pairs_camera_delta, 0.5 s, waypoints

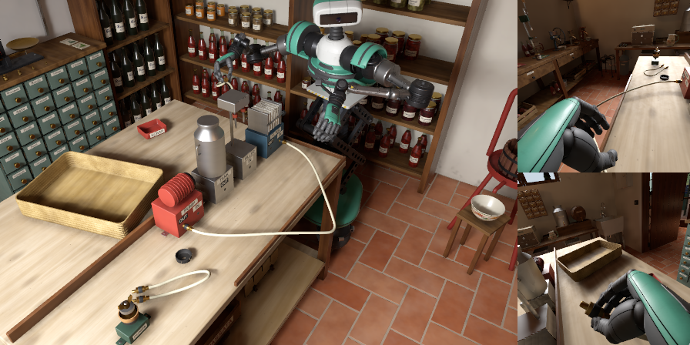R -156 -434 2021, 12 98 -17, -97 7 -24, 13, tips 16 31 125, 21 60 127, 3 57 126, -12 55 122, -28 52 109. L 236 -156 1782, -51 77 38, -9 -49 87, 32, tips 15 -23 125, 21 -70 125, 4 -70 125, -12 -70 122, -27 -73 109. Base. Camera 1192, 0 -79 -61

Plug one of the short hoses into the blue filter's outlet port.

R: position x=+16 y=-61 z=-8 rotation rx=-8.3 ry=+14.6 rz=+5.5 grip=-13 thumb thumb_x=+1 thumb_y=+29 thumb_z=-11 index index_x=-1 index_y=-20 index_z=-8 middle middle_x=+1 middle_y=-8 middle_z=-4 ring ring_x=+0 ring_y=-3 ring_z=-1 little little_x=+0 little_y=+1 little_z=+0 | L: position x=+0 y=+0 z=+0 grip=+1 thumb thumb_x=+0 thumb_y=+0 thumb_z=+0 index index_x=+0 index_y=+0 index_z=+0 middle middle_x=+0 middle_y=+0 middle_z=+0 ring ring_x=+0 ring_y=+0 ring_z=+0 little little_x=+0 little_y=+0 little_z=+0 | base forward=+0 left=+0 turn_left=+0.0
